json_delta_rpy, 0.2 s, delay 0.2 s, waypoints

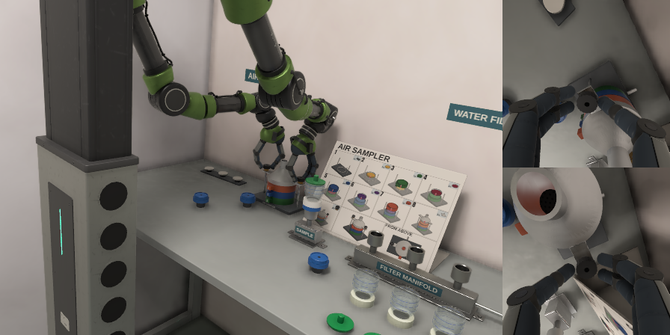R 616 -72 128, 6 -2 -100, 95 -32 7, 29, tips 0 -24 145, 12 23 146, -12 22 146. L 620 90 128, -6 5 -100, 79 -61 -8, 29, tips 0 24 145, 12 -23 146, -12 -23 146. Base. Camera -529 -871 582, 71 64 -30, 69 -72 9

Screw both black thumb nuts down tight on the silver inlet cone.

{"right": {"position": {"x": -1.2, "y": 0.2, "z": -0.2}, "rotation": {"roll": 0.1, "pitch": 0.5, "yaw": 13.4}, "thumb": {"thumb_x": 0.0, "thumb_y": 0.9, "thumb_z": 0.0}, "index": {"index_x": 0.0, "index_y": -0.1, "index_z": -0.1}, "middle": {"middle_x": 0.0, "middle_y": 0.9, "middle_z": 0.0}}, "left": {"position": {"x": 0.9, "y": -2.0, "z": -0.8}, "rotation": {"roll": -0.2, "pitch": -0.7, "yaw": 13.5}, "thumb": {"thumb_x": 0.0, "thumb_y": 0.1, "thumb_z": 0.0}, "index": {"index_x": 0.0, "index_y": -0.1, "index_z": -0.1}, "middle": {"middle_x": 0.0, "middle_y": -0.1, "middle_z": -0.1}}, "base": {"forward": -0.3, "left": -0.3, "turn_left": 0.0}}
